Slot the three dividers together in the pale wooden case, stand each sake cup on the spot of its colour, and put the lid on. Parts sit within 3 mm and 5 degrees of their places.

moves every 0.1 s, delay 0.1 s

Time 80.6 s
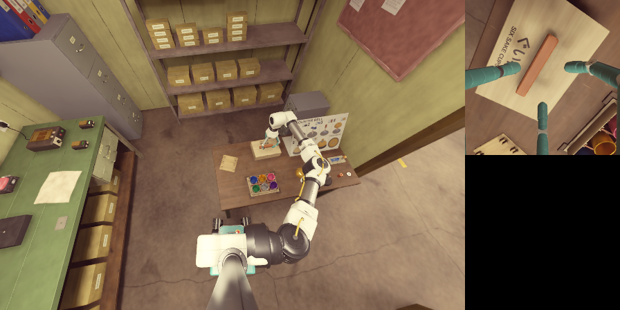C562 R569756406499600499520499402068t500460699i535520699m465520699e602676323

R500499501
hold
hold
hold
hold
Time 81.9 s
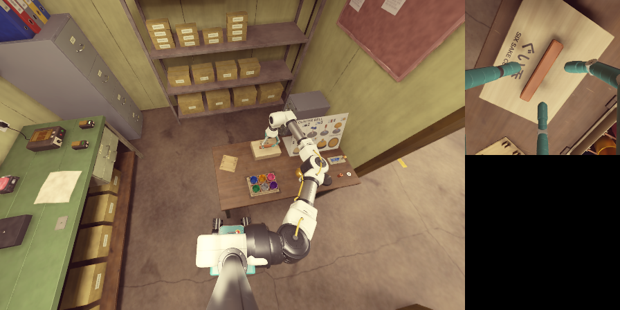C562 R569756407500600500520500402068t500460699i535520699m465520699e601677323

R499521498t500511500i490494500m510494500
R499516499t500511500i490494500m510494500
R499508499501500499500t500511500i490494500m510494500
Rt500511500i490494500m510494500
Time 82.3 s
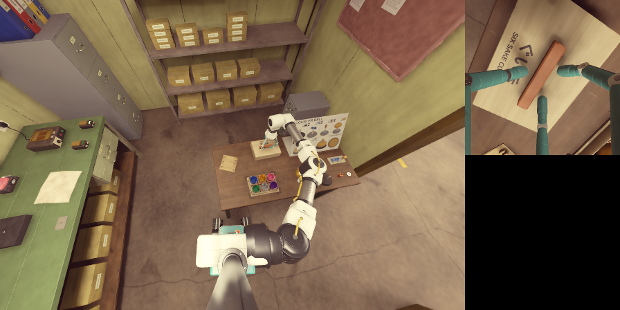C562 R569763407500600500520500402039t500474699i523513699m477513699e600679323

Rt500502500i497498499m503499499
Rt500506498i492495497m508496497
Rt500510497i487492495m513492495
R499496499t500512496i485491495m515491495
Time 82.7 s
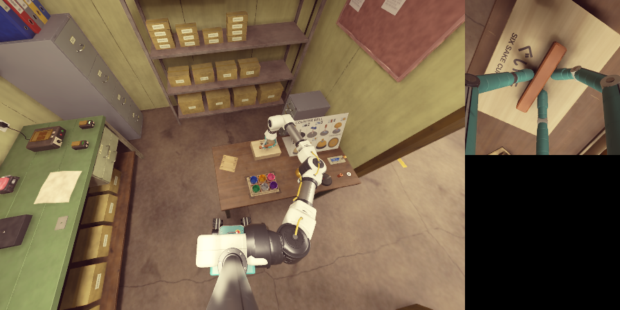C562 R569764407500600501520500402023t500481699i515509698m485509698e600680323

R499488498i488492496m511492496
R498476497t500512497
R497462491t500511497i489492496m511492496
R496452483
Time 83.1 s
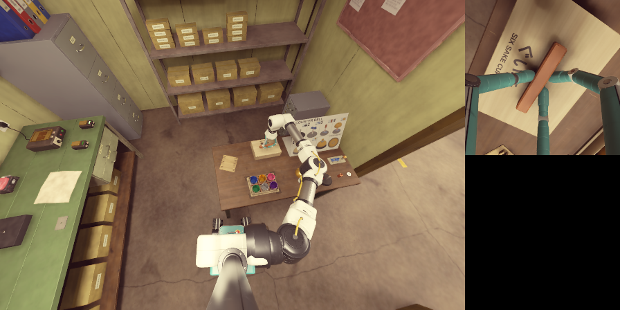C562 R569759406500600501520501402018t500482698i512508698m488508698e602677322

R494453467
R493460453499501500500
R491473442
R490483437
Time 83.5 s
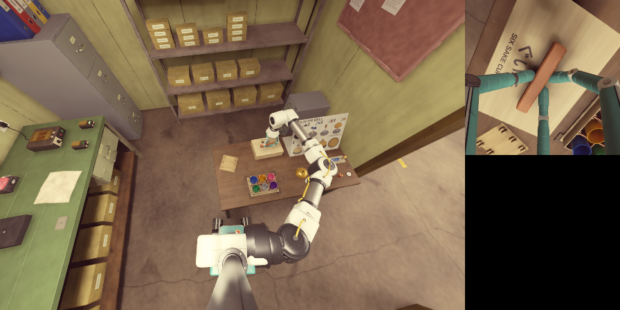C562 R568744395501600501519501402017t500482698i511508698m489508698e613672315

R489492434
R489497433
R488499433
R488499433
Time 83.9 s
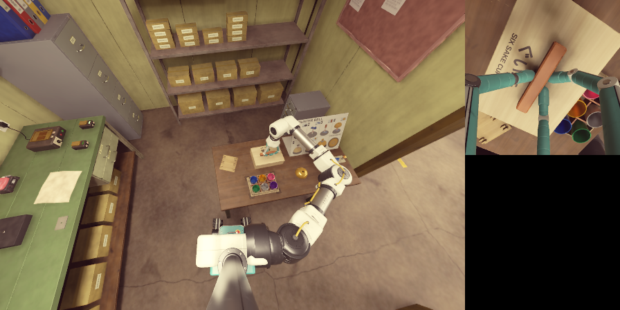C562 R565742376501600501519501402017t500482698i511508698m489508698e621672307

R488500433499501501500
R489501433
R489504435
R490506440e517496474
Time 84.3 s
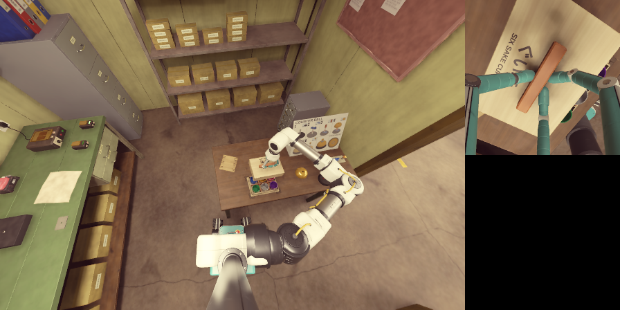C562 R560742351500600501518501402017t500482698i511508698m489508698e631672295

R492510453
R494512468
R496509483
hold
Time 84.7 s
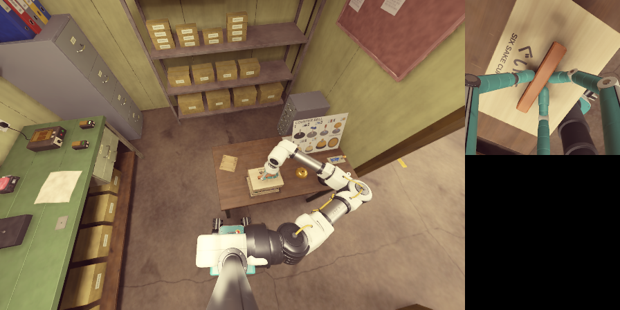C562 R558746336500600501518501402017t500482698i511508698m489508698e634672290

hold
R499499499
R499499499
hold
R499505499501500500500
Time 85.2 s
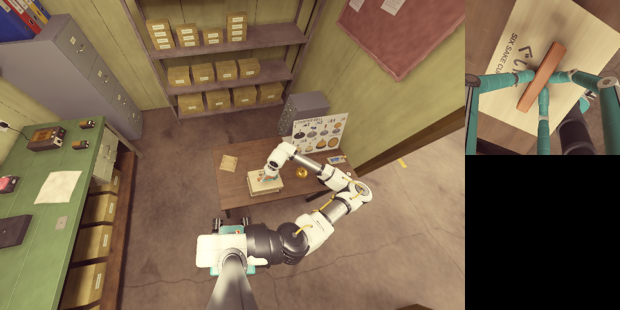C562 R558747335500600500518500402017t500482698i511508698m489508698e634672290

R500516499502500500500
R500525498
R500526499502500500500
R499523499i491492496m509491496
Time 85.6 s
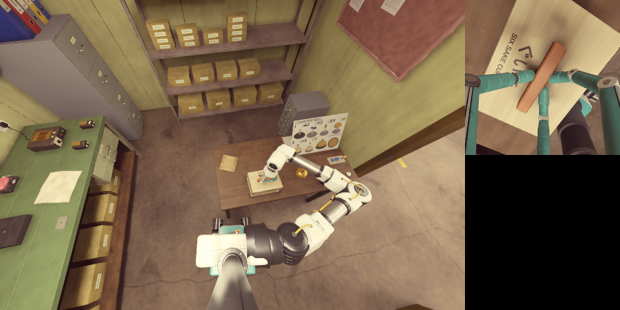C562 R558753335500600502518502402017t500482698i511508698m489508698e634674289

R499520499
R499518498
R499515499i490492496m510493496
R499510499
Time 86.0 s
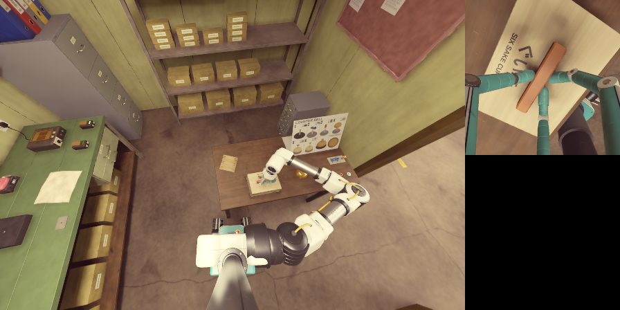C562 R558761335500600502518502402017t500482698i511508698m489508698e634677288

R499505499
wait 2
R499501499t500505498i495496498m504496498
Rt500499500i500500501m500500501
R499500499i501500500m499500500
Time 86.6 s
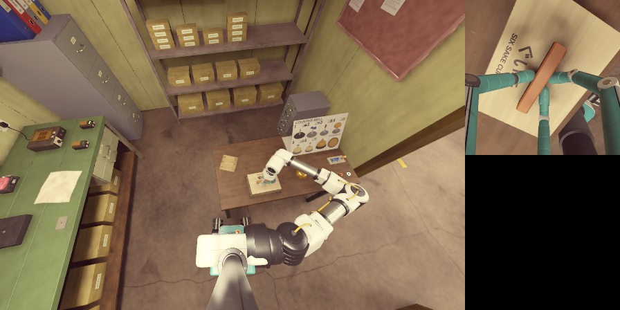C562 R558762335500600503518503402019t500481698i511509698m489509698e634677289

Rt500499500i502501500m498501500
R499499499t500498500i503501500m498501500
R499496499t500497500i503501500m497501500
R499488499t500491501i511505501m490504501
R498477498t500486501i515507501m484507501
R498465492t500482501i518509502m481509502
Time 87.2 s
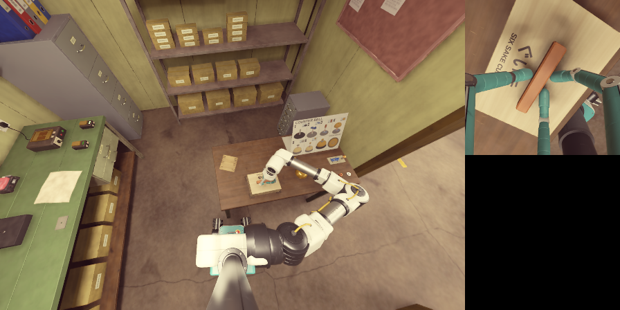C562 R558760335499600503518503402034t500473699i519513698m482512698e634677288

R497456482t500482500i518509501m482509501
R496459468t500489500m488506501
R495467458
R496479458m497501500
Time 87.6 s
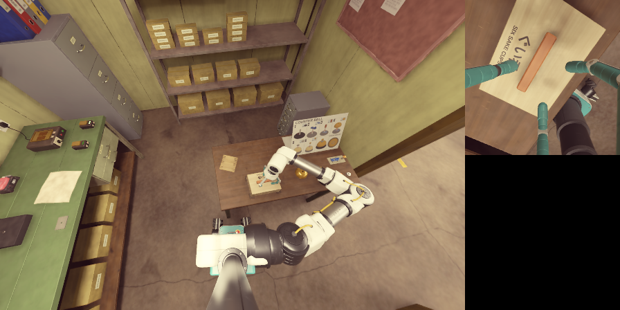C562 R557747328500600503518503402077t500454699i539523700m462522700e637672285

R497487466
R497493480
R498497490
hold
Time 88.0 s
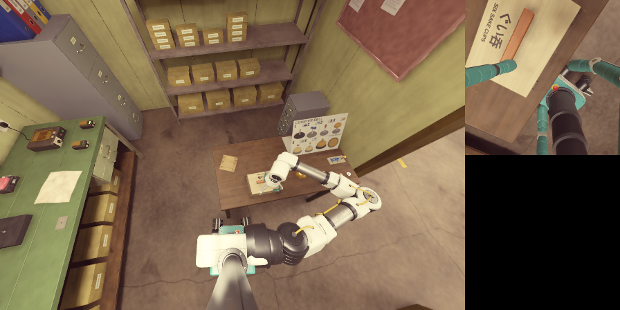C562 R557743319500600503518503402079t500454699i539523700m460523700e638670282

hold
hold
hold
hold
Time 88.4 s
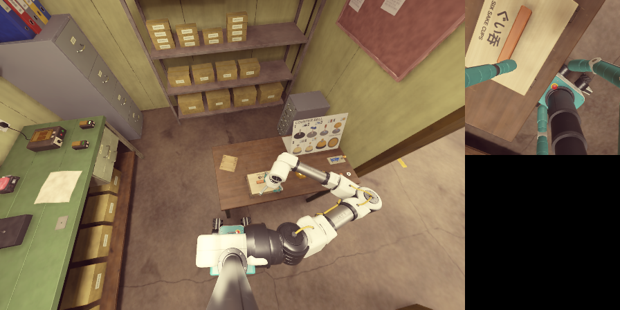C562 R557743318500600503518503402079t500454699i539523700m460523700e638670282

hold
hold
hold
hold
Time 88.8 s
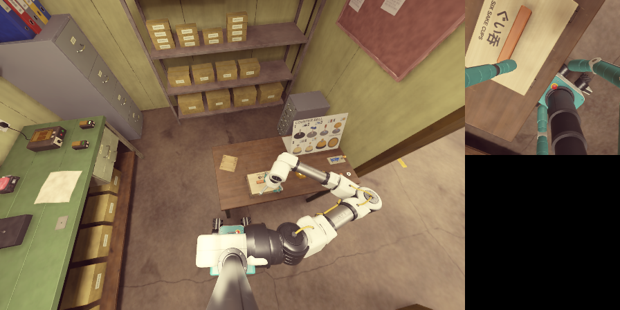C562 R557743318500600503518503402079t500454699i539523700m460523700e638670282

done
